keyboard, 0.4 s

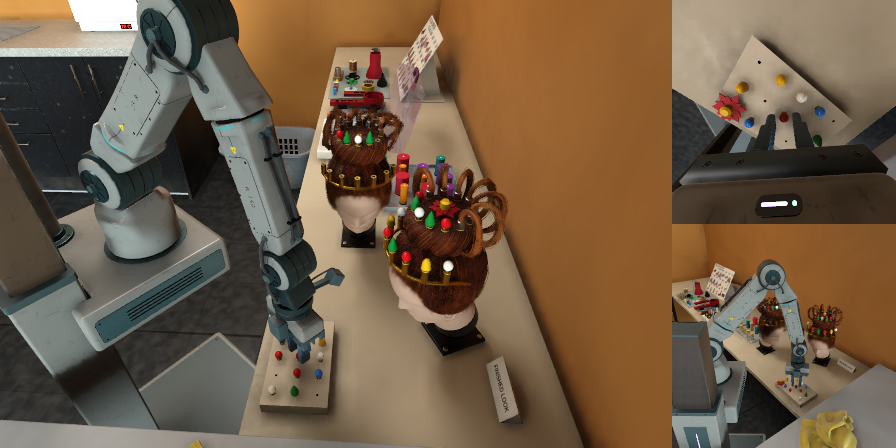R -86 679 494, 0 100 0, 63 0 -77, 24. Base. Camera 674, -1 61 79, 100 2 0

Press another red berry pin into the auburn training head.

> f9
